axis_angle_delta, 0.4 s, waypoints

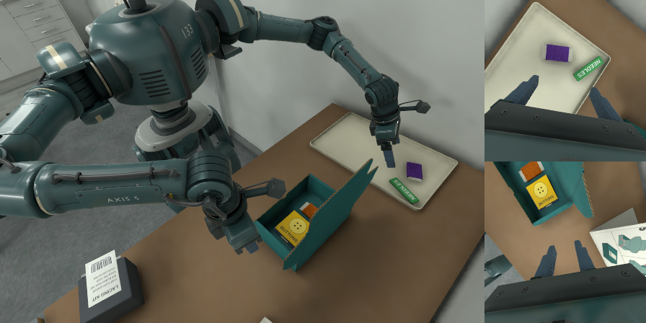R 516 -121 996, 8 14 -99, 96 -26 4, 36. L 567 414 875, 39 15 -91, 36 -93 0, 98. Base. Camera 703 -227 1459, -56 37 -74, 64 76 -11

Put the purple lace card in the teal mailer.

right position: 0.0 0.0 0.0; rotation: 0.15 -0.51 -0.85 0.3
left position: 4.0 5.0 -2.0; rotation: 0.03 0.00 1.00 6.6
base: 0.0 0.0 0.0
